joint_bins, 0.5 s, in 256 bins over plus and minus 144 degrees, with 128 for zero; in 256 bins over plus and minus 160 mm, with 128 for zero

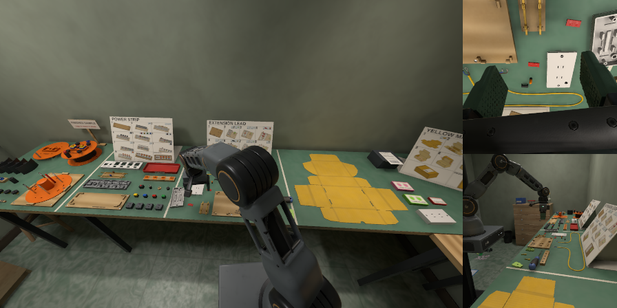R joints -35 35 90 0 56 32, 470 290 161, -1 -1 -100, -5 100 -1, 84. Torso joints 508. Base. Camera 24 162 745, 75 -4 -66, -6 -100 0

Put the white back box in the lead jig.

120 147 101 128 136 135 228 128 128 128 128
